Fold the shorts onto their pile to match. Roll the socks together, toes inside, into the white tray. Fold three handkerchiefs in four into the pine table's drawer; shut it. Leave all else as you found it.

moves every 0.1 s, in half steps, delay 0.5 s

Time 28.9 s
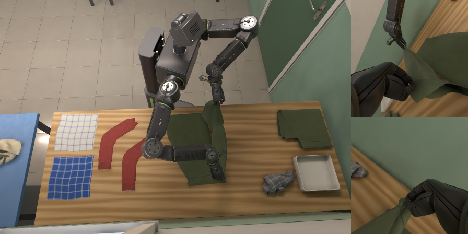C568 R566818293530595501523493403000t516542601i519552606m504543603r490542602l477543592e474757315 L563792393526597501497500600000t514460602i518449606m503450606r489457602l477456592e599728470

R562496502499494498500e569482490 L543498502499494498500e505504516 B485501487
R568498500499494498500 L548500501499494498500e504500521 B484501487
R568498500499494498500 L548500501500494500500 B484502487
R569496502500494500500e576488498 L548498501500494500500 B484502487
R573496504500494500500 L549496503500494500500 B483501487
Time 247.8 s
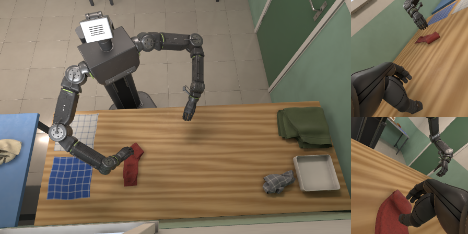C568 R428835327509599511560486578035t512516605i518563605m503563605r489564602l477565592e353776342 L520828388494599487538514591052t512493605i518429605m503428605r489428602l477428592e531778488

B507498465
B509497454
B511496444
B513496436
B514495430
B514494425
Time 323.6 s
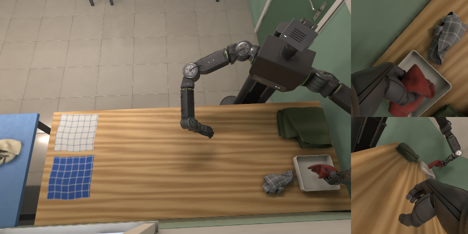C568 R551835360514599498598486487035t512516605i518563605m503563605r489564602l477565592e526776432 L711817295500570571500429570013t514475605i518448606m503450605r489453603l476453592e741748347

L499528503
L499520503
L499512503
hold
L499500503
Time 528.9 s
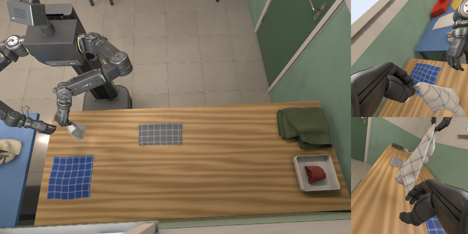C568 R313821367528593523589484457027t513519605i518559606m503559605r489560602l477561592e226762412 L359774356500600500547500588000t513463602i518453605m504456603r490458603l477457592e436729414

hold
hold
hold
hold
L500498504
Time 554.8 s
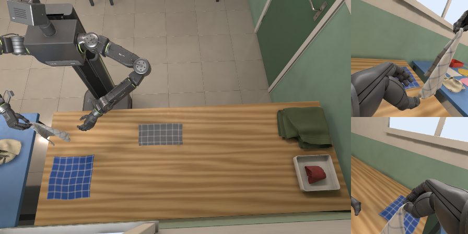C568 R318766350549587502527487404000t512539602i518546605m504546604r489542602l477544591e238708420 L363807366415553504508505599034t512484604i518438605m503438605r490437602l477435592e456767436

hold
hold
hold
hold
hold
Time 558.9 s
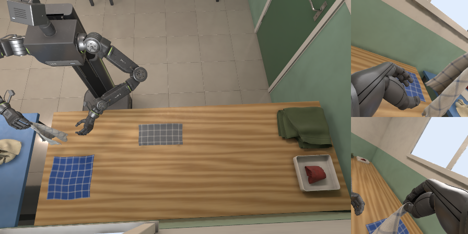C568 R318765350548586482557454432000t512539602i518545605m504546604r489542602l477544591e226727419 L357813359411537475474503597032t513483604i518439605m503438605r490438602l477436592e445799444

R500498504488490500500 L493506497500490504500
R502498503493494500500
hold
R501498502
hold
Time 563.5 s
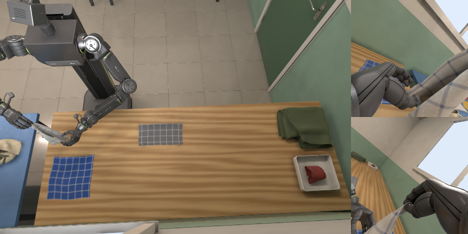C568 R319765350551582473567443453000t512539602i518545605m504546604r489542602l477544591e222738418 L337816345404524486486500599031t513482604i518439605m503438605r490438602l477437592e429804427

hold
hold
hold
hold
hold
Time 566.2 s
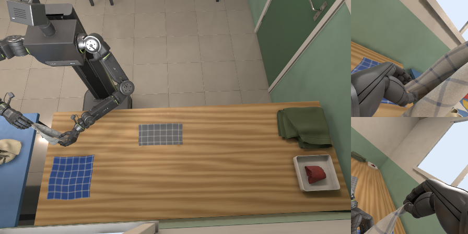C568 R319765350551582473567443453000t512539602i518545605m504546604r489542602l477544591e222738418 L333818344404524486486500599018t513475604i518445605m503444605r490445602l477444592e425807426

Lt500498499i500502499m500502499r500502500l500502500
Lt499502501i500501500m500502500
Lt500501500i500499500m501500500
Lt500496499i500502500m500501500
Lt501489496i500506498m500502499
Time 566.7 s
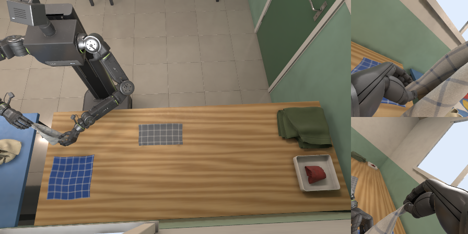C568 R319765350551582473567443453000t512539602i518545605m504546604r489542602l477544591e222738418 L333818344404524486486500599010t513469603i518448605m503446605r490448602l476447592e425807426

Lt501487496m500503499
Lt501491497r500502500l500502500
hold
Li499504499m500501500r500503500l500502500
Lt501495498m500501500
Ll501501500
Lt501494498i500505499m500501500r500501500
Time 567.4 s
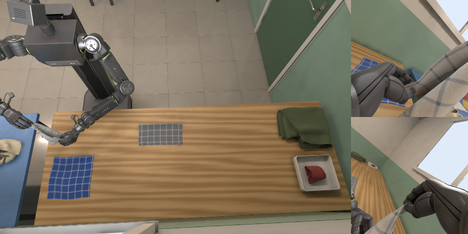C568 R319765350551582473567443453000t512539602i518545605m504546604r489542602l477544591e222738418 L333818344404524486486500599000t513464601i518452604m503449604r490450602l476449592e425807426

Lm500501500l500501500
hold
Lt501494498m500502500r500501500l500502500
Li500506498
Lt501493498r500501500
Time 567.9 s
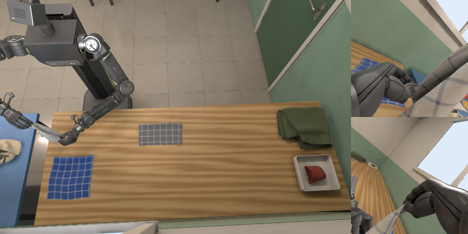C568 R319765350551582473567443453000t512539602i518545605m504546604r489542602l477544591e222738418 L333818344404524486486500599000t513463601i517451604m504451604r490453602l477451592e425807426

Lr500501500
Lt501493497i499507498m500502499r500501500
Lt501493497r500501500l500501500
Lr500501500
hold
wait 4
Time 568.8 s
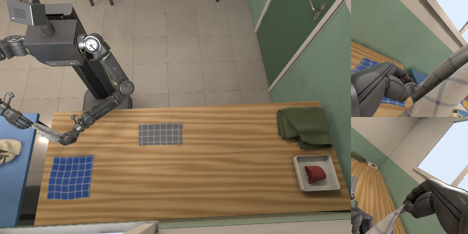C568 R319765350551582473567443453000t512539602i518545605m504546604r489542602l477544591e222738418 L333818344404524486486500599000t513462602i518451605m503453604r490455602l477454592e425807426

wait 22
Le493506504
Le486518511
Le478528518
L499500503e473536524
L502496503e474532523
R504500502 L512486504500502496500e493512511
R507502500498500501500 L520476506500504493500
R509502499 L532466506501506490500
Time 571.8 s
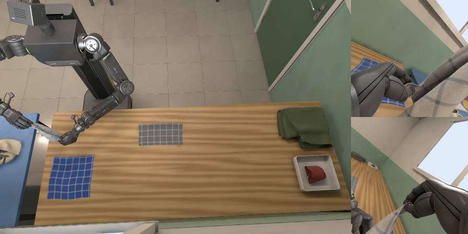C568 R319765350551582473567443453000t512539602i518545605m504546604r489542602l477544591e222738418 L333817344404524486486500599000t513462602i517451605m503453604r490456602l477454592e424808427

R511504498 L536458506501508490500
R512504500 L541456505502510487500
R512506500 L542456507501510486500
R513508502 L546456507501510486500
R513512502 L549454507501510486500
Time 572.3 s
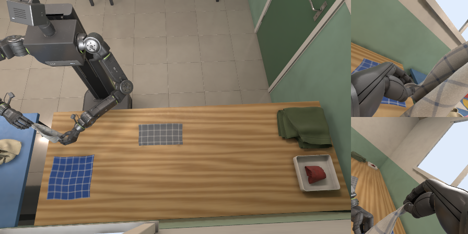C568 R319766350550582473567443453000t512539602i518545605m504546604r489542602l477544591e223738417 L335815345404527487487500599000t513462602i517451605m503453604r490456602l477454592e423811430

R513514502 L551452506501512486500
R513516502 L552452508499512484500
R513518502 L554452507501510486500
R514520503 L554456507501510486500
R514518503e520472487 L555458506499510487500
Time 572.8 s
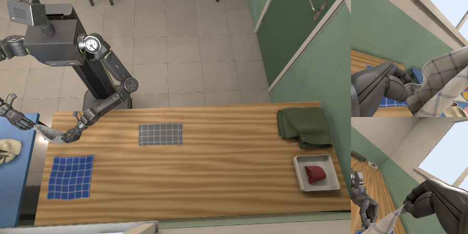C568 R321767349550582473568443453000t512539602i518545605m504546604r489542602l477544591e224737416 L343808346406535493493500600000t513462602i517451605m503453604r490456602l477454592e432802428

R515518502e525464487 L553460505498508485500
R514518501e524466485 L553462505498506478500
R514518501500498500500e524478485 L551462506497504472500
R513518502500496500500 L552464508494502464500
R514520503 L552464508492500460500
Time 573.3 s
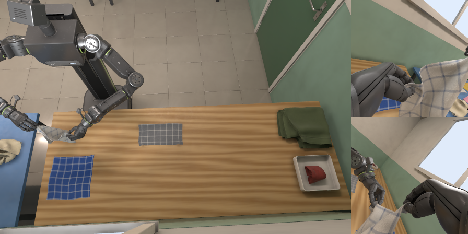C568 R324771349550582473567443453000t512539602i518545605m504546604r489542602l477544591e226735414 L354799347410545500500500600000t513462602i517451605m503453604r490456602l477454592e443788427

R517522504500496500500e502540480 L555466509493500458500
R517522501500496500500e498554482 L552466508493500458500
R515520498e498554482 L552468508493500458500
R513518499500498500500 L549470507492500460500
R513518502 L545474508494500464500
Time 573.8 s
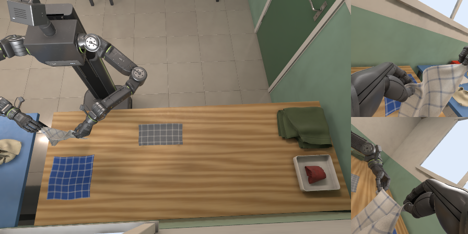C568 R327775348551582473568443454000t512539602i518545605m504546604r489542602l477544591e231730412 L365791348419559503504502600000t513462602i517451605m503453604r490456602l477454592e449779429

R511516503500498500500 L539476506494500468500
R510512501497498499500 L532480506495500473500
R508508502 L524486504496500479500
R504506502e511492491 L514490503
Re508484498
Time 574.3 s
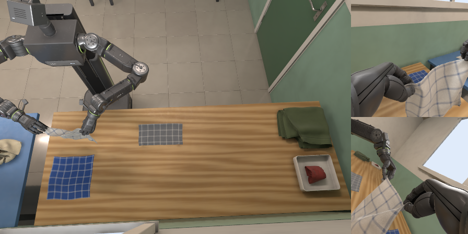C568 R330779348551582475569443456000t512539602i518545605m504546604r489542602l477544591e231738408 L377785349441581498505506600000t513462602i517451605m503453604r490456602l477454592e452770430

R500500504500498500500e508482498 Le502496496
Re506494499
L499498503
hold
hold
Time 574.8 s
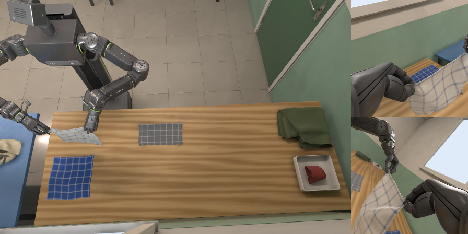C568 R332782347552582475570443457000t512539602i518545605m504546604r489542602l477544591e232740407 L385782350457590496506508599000t513462602i517451605m503453604r490456602l477454592e453766430

hold
hold
hold
hold
hold
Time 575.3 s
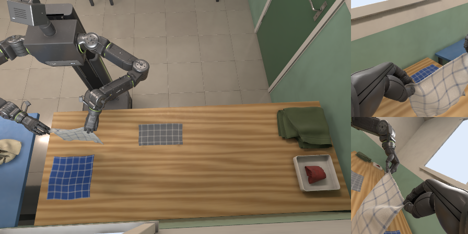C568 R332782348552582475570443457000t512539602i518545605m504546604r489542602l477544591e232739407 L385782350457590496506508599000t513462602i517451605m503453604r490456602l477454592e453765430

hold
hold
hold
hold
hold
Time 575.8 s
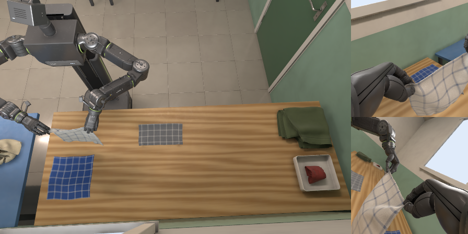C568 R332782348552582475570443457000t512539602i518545605m504546604r489542602l477544591e232739407 L385782350457590496506508599000t513462602i517451605m503453604r490456602l477454592e453765430

hold
R500512507 L499512506498496497500
R500524512498496501500 L498524508499494494500
R499538514497494502500 L497538514498492489500
R499546517495494503500 L498546515500492488500
R498550520495492503500 L497550518499490487500
R499552524495492503500 L498550520499490484500
R499550529496492500500 L497548525501492483500
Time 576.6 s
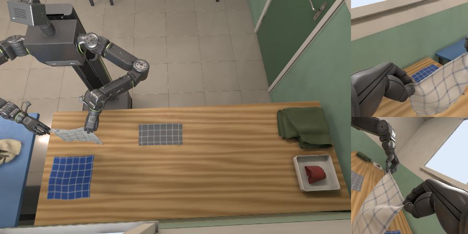C568 R332783348552582475570443457000t512539602i518545605m504546604r489542602l477544591e232740407 L385783350458591495505508600000t513462602i517451605m503453604r490456602l477454592e453765430

R500546535497494499500 L497544533506496482500
R500544542500494500500 L495542538507500481500
R500542549500494500500 L495540545508502483500
R500542549500494500500 L496540547509502488500
R500542549 L497542549509502492500
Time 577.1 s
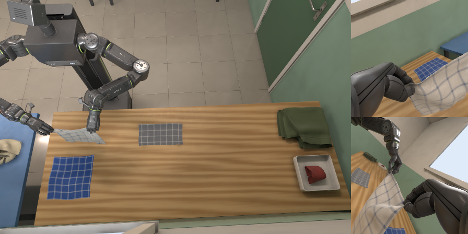C568 R331793351551582475573443463000t512539602i518545605m504546605r489542602l477544591e232744406 L385793353467594492499508600000t513462602i517451605m503453604r490456602l477454592e454768431

R500540549500496500500 L498542546510502496500
R500540549 L496540547509504499500
R500540549500496500500 L498540546509502499500
R499540548 L498540546507502500500
R499540548500496500500 L498540546507502500500
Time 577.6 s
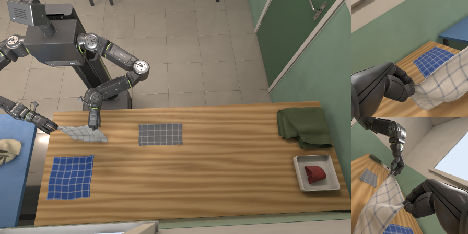C568 R331802360552582477575443467000t512539602i518545605m504546604r489542602l477544591e228758409 L384802362478598497500503600000t513462602i517451605m503453604r490456602l477454592e454770433

R499540548 L498538546509502499500
R500540549500496500500 L498538546509502499500
R500540549 L498540546512502500500
R500540549500496500500 L498542546512502500500e507500515
R500542549 L499542548512502500500
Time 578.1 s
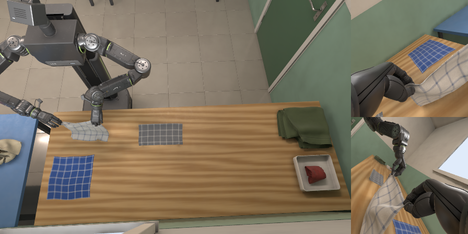C568 R331811369553582478576443468000t512539602i518545605m504546605r489542602l477544591e224772416 L384811371479598503501497600000t513462602i517451605m503453604r490456602l477454592e455771437

R499540548500496500500 L500538545512502500500
R498536543 L497536542510504501500
R499530536 L496530535509502499500
R499522529500498500500 L499524529506502499500
R500514519 L500514519
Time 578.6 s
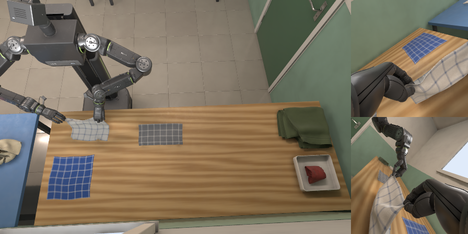C568 R330821380553582480577443470000t512539602i518545605m504546605r489542602l477544591e222782424 L383821382479597511503489599000t513462602i517451605m503453604r490456602l477454592e457772442

L499506510503500501500
hold
R499500503
hold
hold
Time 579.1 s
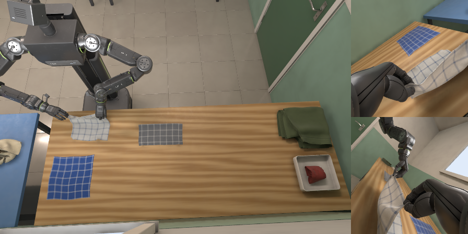C568 R330827387554582481577443472000t512539602i518545605m504546605r489542602l477544591e222787429 L383827389480596517504484599000t513462602i517451605m503453604r490456602l477454592e458773444

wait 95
R500502496 L501504494504502500500
R500506488 L502508485512502500500
R502512480 L502512473516504499500
R503514475 L503514467519504500500
R504516472 L504516465521506499500
R504516472 L503516463523506500500
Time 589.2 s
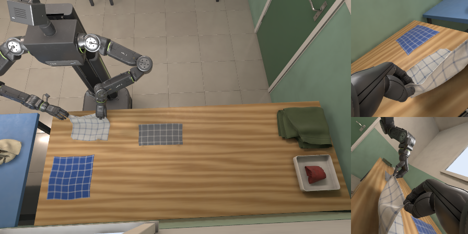C568 R330827388554582481577443472000t512539602i518545605m504546605r489542602l477544591e222787429 L383828389479596518504483598000t513462602i517451605m503453604r490456602l477454592e458773444

R503516470 L503518463525506499500
R501518467 L502518461526504500500
R501518464 L502522461527506498500
R501520464 L501522460525506499500e465504447
R502522466 L502524461525506499500e464498445
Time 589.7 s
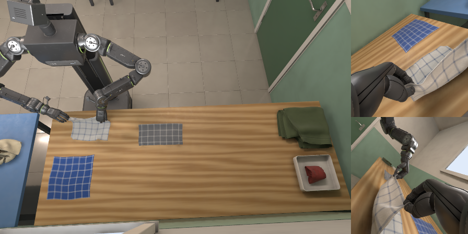C568 R331830383554582481577443472000t512539602i518545605m504546605r489542602l477544591e224785425 L384830384480594529507472596000t513462602i517451605m503453604r490456602l477454592e455775439

R503524467499500498500 L502524461525504499500e463490443
R504526469498502497500 L501526464523504500500e461488444
R503526470498504497500 L501526464522504501500e460488447
R502530473498504497500 L501528467521506499500e457490449
R503530475497504495500 L502530468521506499500e452494449
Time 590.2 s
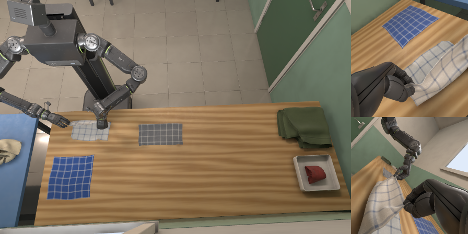C568 R331835375554582481577443472000t512539602i518545605m504546605r489542602l477544591e228782416 L384835375482585549511452587000t513462602i517451605m503453604r490456602l477454592e448778427

R501532476497504495500 L501532471520504497500e449496452
R501532478497504495500 L503532475516504499500e452496457
R500532481497502495500 L502532477506502499500e464494468
R501532486497502495500 L503530482497500499500e477500481
R500530488497502495500 L501528486490498499500e489504493
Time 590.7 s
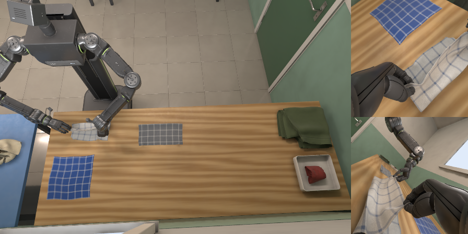C568 R332840369555581480575441471000t512539602i518545605m504546605r489542602l477544591e232783413 L385840369484576563514439578000t513462602i517451605m503453604r490456602l477454592e441776418

R500524493 L501524490490498499500
R500516496499500498500 L500514496493498500500
hold
hold
L501500502
